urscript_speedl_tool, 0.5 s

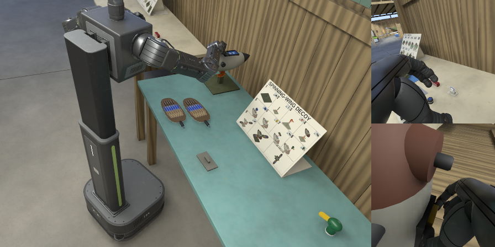R 317 857 1610, 79 52 32, -36 -4 93, 17, tips 12 19 90, 14 59 92, 5 38 53, -9 36 47, -18 35 43. L -212 802 1818, 55 79 26, 4 29 -96, 50, tips 12 -7 104, 20 -70 105, 6 -70 105, -8 -34 55, -18 -33 50. Base. Camera 1888, 5 67 74, 100 -8 0

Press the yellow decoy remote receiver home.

speedl(in_tool([0.000, 0.000, 0.000, 0.00, 0.00, 0.00]), a=5) # right
rq_move(182) # right
set_thumb([-0.001, -0.007, 0.000]) # right
set_index([-0.001, 0.006, 0.000]) # right
set_middle([0.000, 0.000, 0.000]) # right
set_ring([0.000, 0.000, 0.000]) # right
set_little([0.000, 0.000, 0.000]) # right
speedl(in_tool([0.000, 0.000, 0.000, 0.00, 0.00, 0.00]), a=5) # left
rq_move(97) # left
set_thumb([0.000, 0.000, 0.000]) # left
set_index([0.000, 0.000, 0.000]) # left
set_middle([0.000, 0.000, 0.000]) # left
set_ring([0.000, 0.000, 0.000]) # left
set_little([0.000, 0.000, 0.000]) # left
set_base([0.000, 0.000, 0.000])
